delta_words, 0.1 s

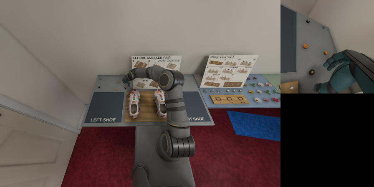R -120 655 545, 1 100 -3, -70 3 71, 42, tips 13 12 105, 20 67 105, 6 67 105. Base. Head 0 56. Camera 1536, 0 83 56, 100 0 0

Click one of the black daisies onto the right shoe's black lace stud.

R left 14 down 32 away 8 tipaway 2 ccw 1t500500500i500500500m500500500 B500500500
